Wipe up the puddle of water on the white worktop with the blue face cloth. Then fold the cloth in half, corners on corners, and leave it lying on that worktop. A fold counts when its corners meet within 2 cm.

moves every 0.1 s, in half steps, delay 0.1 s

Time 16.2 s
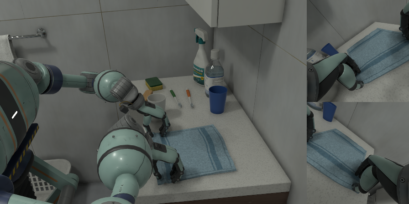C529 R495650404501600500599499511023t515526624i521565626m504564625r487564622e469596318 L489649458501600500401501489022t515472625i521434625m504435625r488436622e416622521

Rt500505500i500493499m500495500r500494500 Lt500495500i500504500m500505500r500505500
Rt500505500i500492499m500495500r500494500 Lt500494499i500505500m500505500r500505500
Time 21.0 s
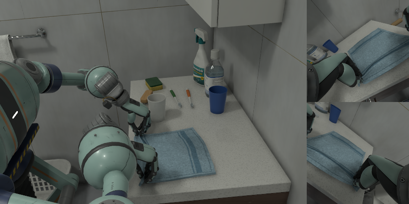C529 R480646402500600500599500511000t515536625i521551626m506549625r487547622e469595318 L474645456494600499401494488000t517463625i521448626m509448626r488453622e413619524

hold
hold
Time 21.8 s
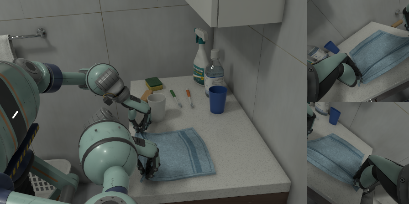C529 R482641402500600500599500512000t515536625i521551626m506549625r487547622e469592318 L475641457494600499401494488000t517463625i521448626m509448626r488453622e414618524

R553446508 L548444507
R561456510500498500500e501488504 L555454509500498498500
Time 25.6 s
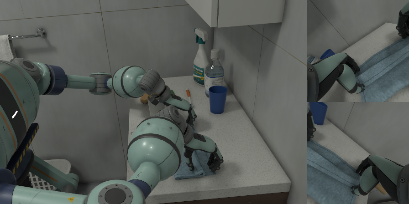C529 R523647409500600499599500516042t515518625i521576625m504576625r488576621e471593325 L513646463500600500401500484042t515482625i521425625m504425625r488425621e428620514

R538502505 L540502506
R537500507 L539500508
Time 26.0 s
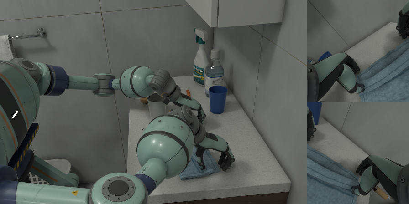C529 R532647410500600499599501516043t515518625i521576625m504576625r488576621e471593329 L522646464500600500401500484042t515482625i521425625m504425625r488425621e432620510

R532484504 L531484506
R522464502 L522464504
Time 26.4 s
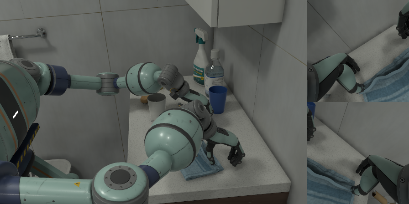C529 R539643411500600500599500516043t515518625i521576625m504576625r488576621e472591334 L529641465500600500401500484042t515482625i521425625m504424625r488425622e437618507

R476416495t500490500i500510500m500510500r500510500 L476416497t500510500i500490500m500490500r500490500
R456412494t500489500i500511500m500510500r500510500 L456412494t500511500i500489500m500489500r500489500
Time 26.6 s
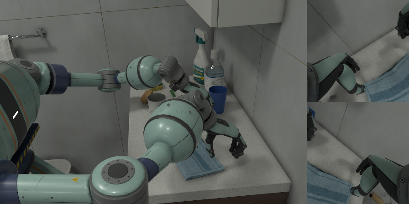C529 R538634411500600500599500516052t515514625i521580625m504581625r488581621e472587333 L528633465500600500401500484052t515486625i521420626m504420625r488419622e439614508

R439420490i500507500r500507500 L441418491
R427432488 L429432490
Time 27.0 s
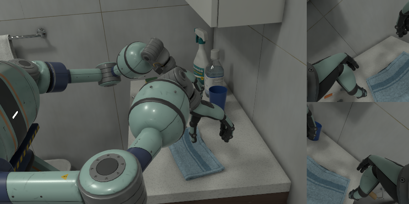C529 R526619409501600500599499516069t515504625i521589625m504589625r488589621e471578327 L515618463501600500401501484069t515495625i521411626m504411625r488410622e438609511

R492496500
hold
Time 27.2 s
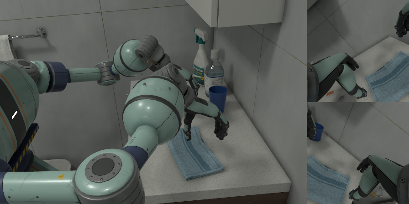C529 R524617409500600500599500516070t515504625i521589625m504589625r488590621e471577326 L513616463501600500401501484070t515496625i521411626m504411625r488410622e438608512

hold
hold
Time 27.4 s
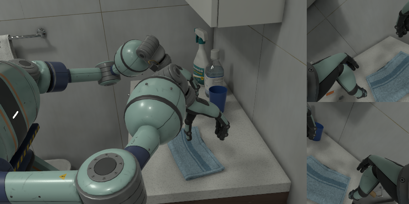C529 R524618409500600500599500516070t515504625i521589625m504589625r488590621e471577326 L514617463500600500401500484070t515496625i521411626m504411625r488410622e438608512

R494496499
R494496501
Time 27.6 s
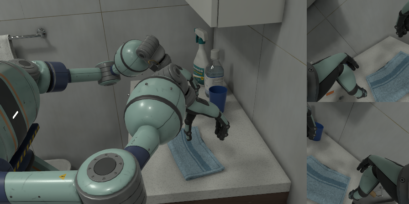C529 R524618409500600500599500516070t515504625i521589625m504589625r488590621e471577326 L513616463500600500401500484070t515496625i521411626m504411625r488410622e438608512

L496498497
R496498499
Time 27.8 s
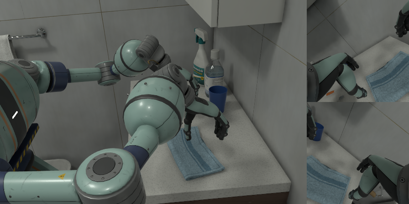C529 R524617409500600500599500516070t515504625i521589625m504589625r488590621e471576326 L513616463500600500401500484070t515496625i521411626m504411625r488410622e438608512

hold
hold
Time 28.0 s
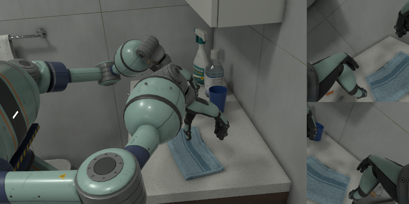C529 R524617409500600499599500516070t515504625i521589625m504589625r488590621e471576326 L513616462500600500401500484070t515496625i521411626m504411625r488410622e438608512

hold
hold
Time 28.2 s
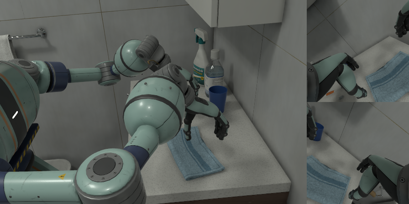C529 R524617409500600500599500516070t515504625i521589625m504589625r488590621e471576326 L513616462500600500401500484070t515496625i521411626m504411625r488410622e438608512

hold
hold
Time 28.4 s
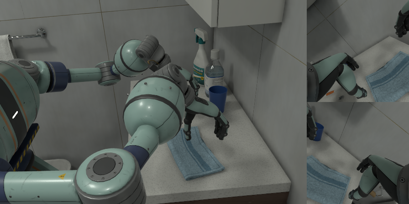C529 R524617409500600500599500516070t515504625i521589625m504589625r488590621e471576326 L513616462500600500401500484070t515496625i521411626m504411625r488410622e438608512

hold
hold
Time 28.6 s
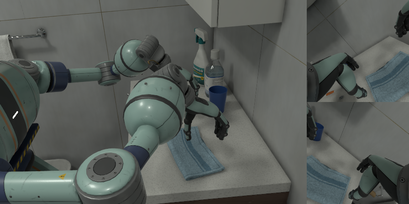C529 R524617409500600500599500516070t515504625i521589625m504589625r488590621e471576326 L513616462500600500401500484070t515496625i521411626m504411625r488410622e438608512

hold
hold
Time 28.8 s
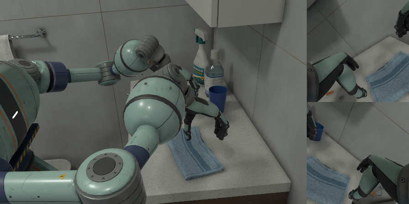C529 R524617409500600500599500516070t515504625i521589625m504589625r488590621e471576326 L513616462500600500401500484070t515496625i521411626m504411625r488410622e438608512

hold
hold
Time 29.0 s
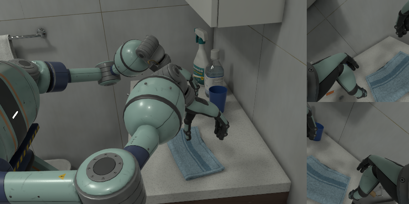C529 R524617409500600500599500516070t515504625i521589625m504589625r488590621e471576326 L513616462500600500401500484070t515496625i521411626m504411625r488410622e438608512

hold
hold
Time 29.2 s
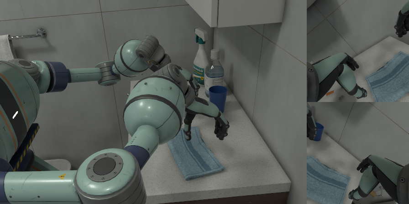C529 R524617409500600500599500516070t515504625i521589625m504589625r488590621e471576326 L513616462500600500401500484070t515496625i521411626m504411625r488410622e438608512

done
